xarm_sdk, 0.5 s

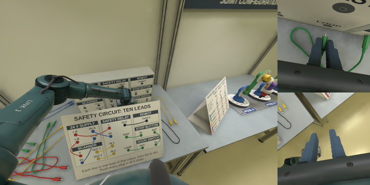R 338 -418 365, 43 0 -90, 1 -100 0, 24. L 599 191 53, 41 19 -89, 43 -90 0, 11. Base. Head 9 39. Camera 114 14 590, 77 13 -62, 16 -99 0
right.set_servo_cartesian([337.8, -417.9, 365.0, 180.0, -25.3, 0.5])
right.set_gripper_position(184)
left.set_servo_cartesian([599.0, 190.8, 53.0, 179.9, -26.6, 25.2])
left.set_gripper_position(82)
base.move(0.0, 0.0, 0.0)
head.move(9.3, 38.6)

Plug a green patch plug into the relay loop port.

left.set_servo_cartesian([611.0, 196.5, 52.7, 179.9, -26.7, 25.2])
left.set_gripper_position(3)
base.move(0.1, -0.2, 0.0)
